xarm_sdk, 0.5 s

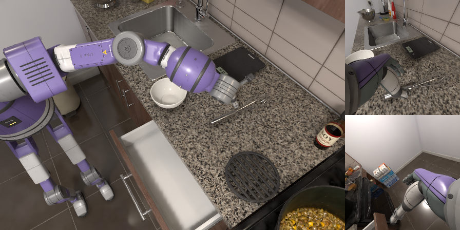R 476 -43 1186, 44 69 -57, 70 -66 -27, 96, tips 15 -12 123, 21 106 124, 4 106 125, -13 107 122. L 397 723 1012, 22 42 -88, 98 -12 18, 52, tips 15 -14 124, 21 -80 125, 4 -81 125, -12 -81 122. Camera 780 269 1719, -51 28 -81, 53 85 -4
right.set_servo_cartesian([475.9, -42.8, 1186.0, -154.9, -50.8, 26.5])
right.set_gripper_position(850)
right.move_thumb(14.9, -12.0, 123.1)
right.move_index(21.1, 105.6, 124.2)
right.move_middle(3.9, 106.3, 125.3)
right.move_ring(-12.6, 106.7, 121.6)
left.set_servo_cartesian([396.6, 723.4, 1012.3, 168.5, -25.7, 87.8])
left.set_gripper_position(459)
left.move_thumb(15.2, -13.5, 124.1)
left.move_index(21.0, -80.2, 125.2)
left.move_middle(4.1, -80.5, 125.0)
left.move_ring(-12.4, -81.3, 121.6)

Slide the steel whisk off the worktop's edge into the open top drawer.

right.set_servo_cartesian([476.1, -42.8, 1185.7, -154.8, -50.8, 26.5])
left.set_servo_cartesian([402.3, 728.6, 966.4, 166.2, -24.1, 88.8])
left.set_gripper_position(177)
left.move_thumb(15.3, -29.7, 124.2)
left.move_index(21.0, -62.2, 125.3)
left.move_middle(4.1, -62.8, 125.1)
left.move_ring(-12.4, -63.2, 121.8)
